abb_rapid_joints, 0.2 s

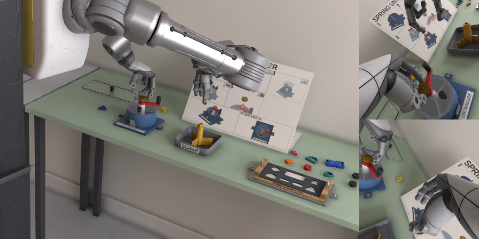R joints 50 52 -69 101 59 -41 11, 656 -157 143, 0 -1 -100, 62 78 0, 50, tips 13 17 134, 26 84 136, 7 83 135, -11 44 71. L joints 77 36 -100 103 -148 52 -93, 552 31 104, 0 0 -100, -92 39 0, 10, tips 16 -32 133, 26 -73 137, 5 -44 124, -11 -46 60. Torso joints 847. Base. Camera -844 -1128 930, 73 51 -45, 61 -78 11
T_ROB_R: MoveAbsJ [50.5,51.6,-69.1,101.0,59.5,-40.9,11.2], vmax, fine, tool0;
T_ROB_R: g_MoveTo 50.0;
T_ROB_R: Set_thumb [13.1,17.3,134.5];
T_ROB_R: Set_index [25.9,83.6,135.6];
T_ROB_R: Set_middle [7.2,83.5,135.4];
T_ROB_R: Set_ring [-10.7,43.7,71.2];
T_ROB_L: MoveAbsJ [76.6,36.5,-100.1,103.0,-148.0,51.9,-92.8], vmax, fine, tool0;
T_ROB_L: g_MoveTo 10.0;
T_ROB_L: Set_thumb [15.7,-32.4,132.9];
T_ROB_L: Set_index [26.1,-72.8,137.1];
T_ROB_L: Set_middle [5.4,-44.4,123.8];
T_ROB_L: Set_ring [-10.8,-45.8,60.5];
Set_torso [847.4];
Set_base [0.0,0.0,0.0];

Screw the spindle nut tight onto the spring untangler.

T_ROB_R: MoveAbsJ [50.5,51.6,-69.2,100.9,59.6,-40.7,11.1], vmax, fine, tool0;
T_ROB_R: g_MoveTo 50.5;
T_ROB_R: Set_thumb [13.5,17.6,134.4];
T_ROB_R: Set_index [25.9,83.9,135.6];
T_ROB_R: Set_middle [7.2,83.4,135.3];
T_ROB_R: Set_ring [-10.7,43.7,71.3];
T_ROB_L: MoveAbsJ [77.0,35.9,-99.9,102.8,-147.4,51.8,-93.1], vmax, fine, tool0;
T_ROB_L: g_MoveTo 10.6;
T_ROB_L: Set_thumb [16.1,-35.0,131.8];
T_ROB_L: Set_index [25.5,-74.2,137.0];
T_ROB_L: Set_middle [5.5,-47.9,125.4];
T_ROB_L: Set_ring [-10.8,-46.2,60.3];
Set_base [0.1,0.0,0.0];
